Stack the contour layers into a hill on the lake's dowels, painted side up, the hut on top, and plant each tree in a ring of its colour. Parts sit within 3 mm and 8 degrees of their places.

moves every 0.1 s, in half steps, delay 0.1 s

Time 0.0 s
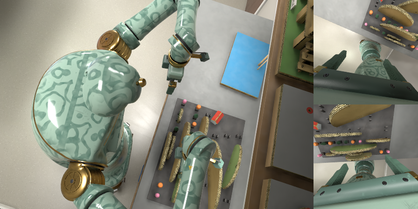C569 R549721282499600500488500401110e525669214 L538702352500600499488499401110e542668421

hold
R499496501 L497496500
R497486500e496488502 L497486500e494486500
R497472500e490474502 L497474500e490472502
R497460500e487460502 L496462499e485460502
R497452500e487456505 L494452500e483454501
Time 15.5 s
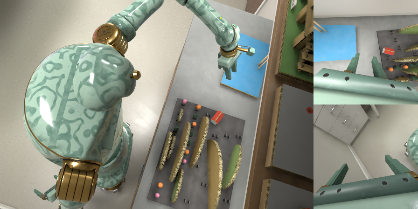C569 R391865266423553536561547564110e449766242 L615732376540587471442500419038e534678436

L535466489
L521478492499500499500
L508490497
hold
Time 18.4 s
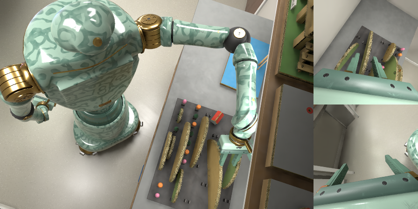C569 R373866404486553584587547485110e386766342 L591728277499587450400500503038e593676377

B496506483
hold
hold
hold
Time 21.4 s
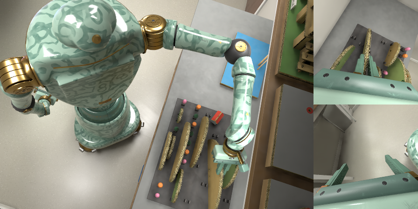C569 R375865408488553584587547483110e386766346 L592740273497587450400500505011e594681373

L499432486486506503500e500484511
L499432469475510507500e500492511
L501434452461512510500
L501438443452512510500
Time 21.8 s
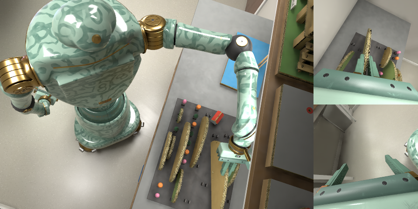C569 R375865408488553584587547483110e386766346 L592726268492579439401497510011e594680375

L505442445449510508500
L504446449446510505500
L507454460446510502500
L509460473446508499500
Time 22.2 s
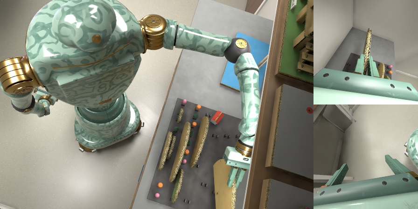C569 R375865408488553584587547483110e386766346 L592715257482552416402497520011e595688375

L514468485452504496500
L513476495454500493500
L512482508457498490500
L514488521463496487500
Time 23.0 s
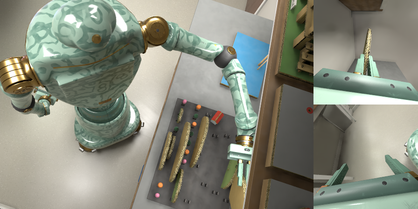C569 R375865408488553584587547483110e386766346 L598708261484500401404524516011e593717388

L526500575476490473500e470578556
L527504585479488470500e463576561
L528510594482488470500e459568568
L525516602485488467500e448568569
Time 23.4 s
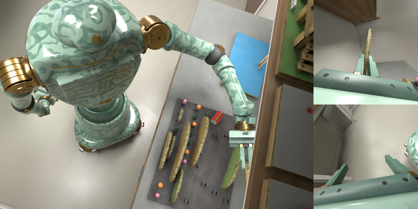C569 R375865408488553584587547483110e385766346 L604709277490486401411545503011e587731401

L521522612489486465500
L522526621493484466500
L519528627497482468500
L516528630500482467500
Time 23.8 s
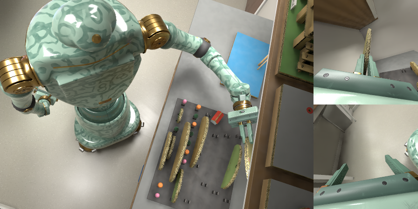C569 R375865408488553584587547483110e386766346 L609713302496482402424565491011e574741418

L515526634506482467500e425524584
L517524635509480470500e427514579
L518522634510480471500e425508572
L517524635513478471500e420506563
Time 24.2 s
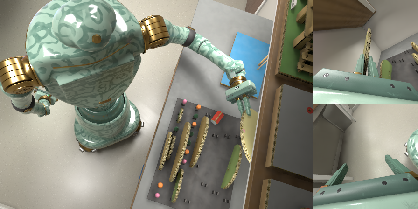C569 R375865408488553584587547483110e385766346 L613718330507486401443581485011e559745436

L515522637514478473500e419502556
L514522635516476474500e421500547
L512522634516476474500e421502539
L511526635516474477500e421504530
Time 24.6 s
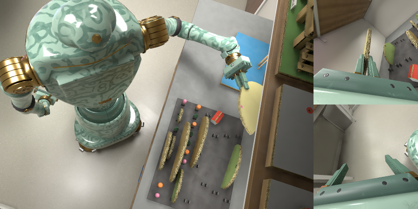C569 R375865408488553584587547483110e386766346 L617723363523496403465593487011e542744446

L510528637516472477500e422506520
L506530638515472478500e424506512
L503534639512472478500e428510501
L498538637511472480500
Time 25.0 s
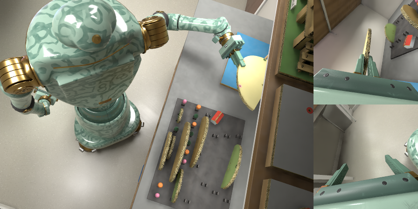C569 R375865408488553584587547483110e386766346 L619729392542501409483598493011e526745450

L495538629511474483500
L490536616509476484500
L490530597507480487500e469522477
L490526575504484490500e482522475
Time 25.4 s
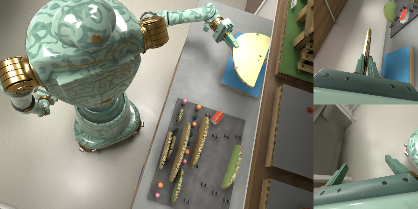C569 R375865408488553584587547483110e386766346 L617734415556501417495600498011e517748447

L494520551503488494500e489516482
L496514531501492496500
L498506514
L499502504
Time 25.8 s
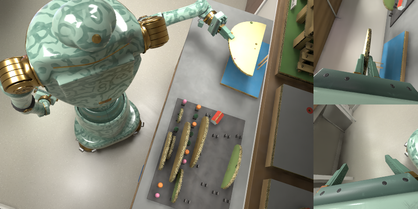C569 R375865408488553584587547483110e386766346 L616738425562500421501600500011e515750445

hold
hold
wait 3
L511500497
L522500493
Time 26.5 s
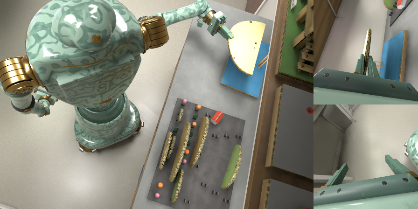C569 R375865408488553584587547483110e386766346 L616738425562500421500600500011e516750445

L542500487
L555502485
L562504483
L563508482
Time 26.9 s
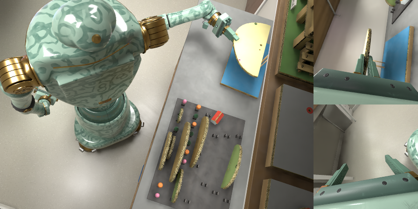C569 R375865408488553584587547483110e386766346 L625738422562500421500600500011e525751444

L560516482
L552524485
L535526492e534510477
L517524496e522514476
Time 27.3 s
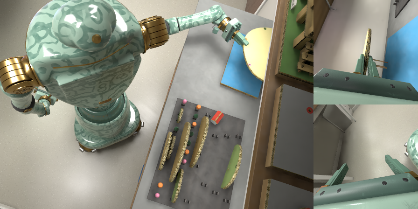C569 R375865408488553584587547483110e386766346 L638743419561500421500600500011e536752441

L506518500e508510483
L501514501e502506491
L499514501
L500516500
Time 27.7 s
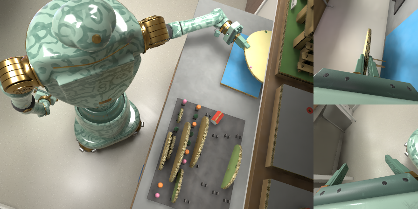C569 R375865408488553584587547483110e385766346 L638746418561499421500600500011e537753438

L500518500501498501500
L501522501
L501530501
L504540501e509510481
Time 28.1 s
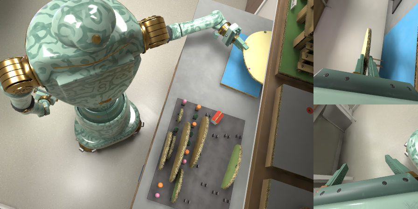C569 R375866408488553584587547483110e385766346 L638750418562499421501600500012e537755437

L504550501e514516470
L504554501e514512473
L504552501e511508480
L504560501503498508505e505508483
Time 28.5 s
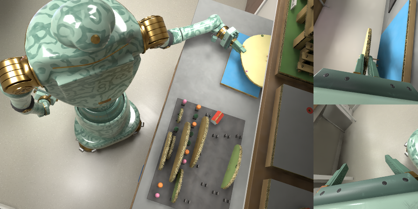C569 R375866408489553584587546483110e386766346 L638756418561496421504600499014e540757431

L503558503505498510490e500510489
L503558503505500513492
R503496500e501500501 L510510501499500501500
Re503498503
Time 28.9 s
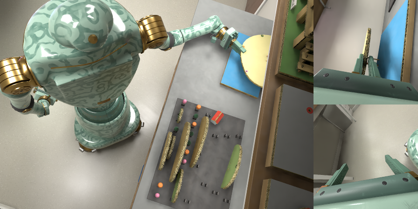C569 R374866408489553584587546483110e386766346 L638755418561495421506600498012e541757430

hold
L507516501
hold
L507514501
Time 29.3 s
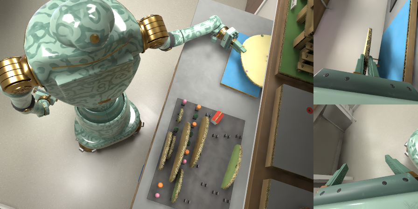C569 R375866408489553584587546483110e386766346 L638755418561494421506600497012e541757430

hold
L504510501
hold
L503508500
L503506500
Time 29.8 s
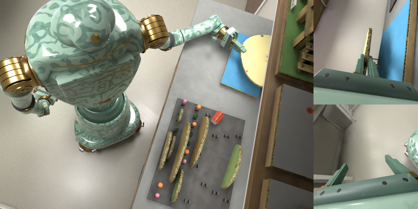C569 R375865408489553584587546483110e386766346 L638755418561495421506600498011e540757430

L500504500
L500502500
L500500500
L500500500501500501500
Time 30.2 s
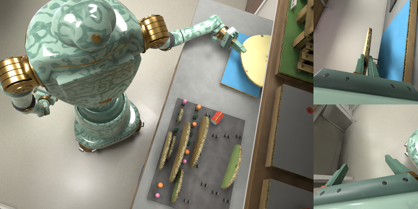C569 R375865408488553584587547483110e386766346 L638755418561495421505600498011e540757430

L500498500502500504500
L500494500503500506500
L499490499505500507500
L499490499505500507500
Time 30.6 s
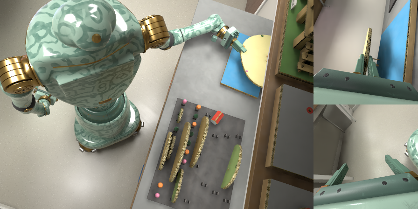C569 R375865408488553584587547483110e386766346 L638754418562500421501600500011e539757432

L499492499503500506500
L500494500502500504500
hold
hold
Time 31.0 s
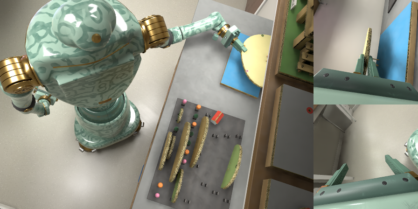C569 R375865408488553584587547483110e386766346 L638753418562503421498600502011e538756433

hold
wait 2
L500504500
L500512500
L500518500
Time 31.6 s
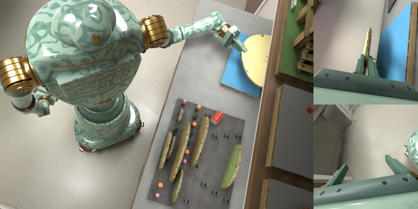C569 R375865408488553584587547483110e386766346 L638754418562503421498600502011e538756433

L500522500
L500524500
L500524500
L500522500501500501500
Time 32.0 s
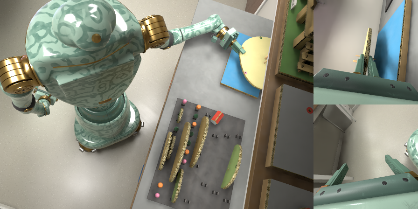C569 R375865408488553584587547483110e386766346 L638759418562503421498600502011e539757431

L501516501
hold
L500502500
hold
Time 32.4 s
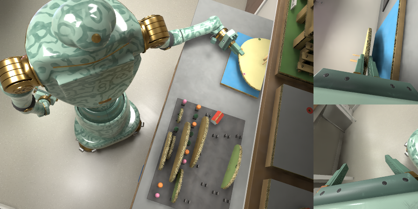C569 R375865408488553584587547483110e386766346 L638762418561503421497600502011e539757431

hold
L500498500500500500514
hold
hold
hold
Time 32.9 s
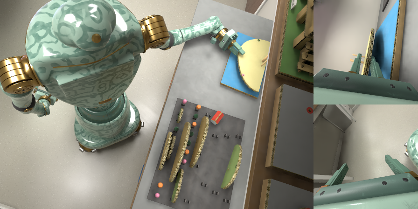C569 R375865408488553584587547483110e386766346 L638762418561504421497600502025e539757431

L500500500500500500513
hold
L500498500500500500513
L500498500
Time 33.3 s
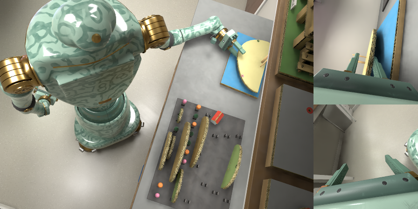C569 R375865408488553584587547483110e386766346 L638762418561504421497600502052e539757431

hold
L492500503
L483502506
L471504511
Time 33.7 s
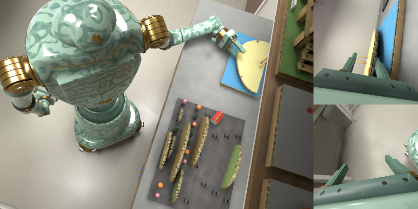C569 R375865408488553584587547483110e386766346 L637762419561504421497600502052e538757431

L462504514
L467504513
L476504508
L489502503
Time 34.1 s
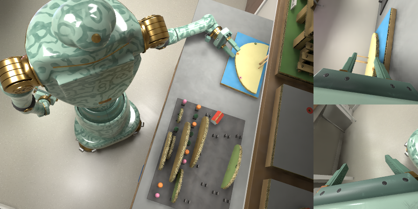C569 R375865408488553584587547483110e386766346 L630763421562504421497600502052e532758432

L496500502
hold
hold
L497494497
L497488492497502503500
